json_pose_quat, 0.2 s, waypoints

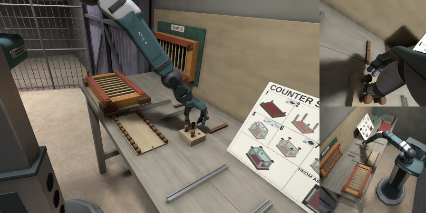R -19 -689 48, 0 0 -100, -13 -99 0, 28, tips 15 25 125, 24 69 125, 6 68 125. Base. Camera -598 -374 482, 84 -24 -49, -25 -97 3
{"arm": {"position": [-0.019, -0.689, 0.048], "rotation": [0.001, -0.998, 0.065, 0.002], "gripper": 0.028, "thumb": [0.015, 0.025, 0.125], "index": [0.024, 0.069, 0.125], "middle": [0.006, 0.068, 0.125]}, "base": [0.000, 0.000, 0.000]}

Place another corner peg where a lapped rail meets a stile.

{"arm": {"position": [-0.019, -0.689, 0.047], "rotation": [0.001, -0.998, 0.066, 0.002], "gripper": 0.018, "thumb": [0.015, 0.031, 0.124], "index": [0.024, 0.065, 0.125], "middle": [0.006, 0.063, 0.125]}}
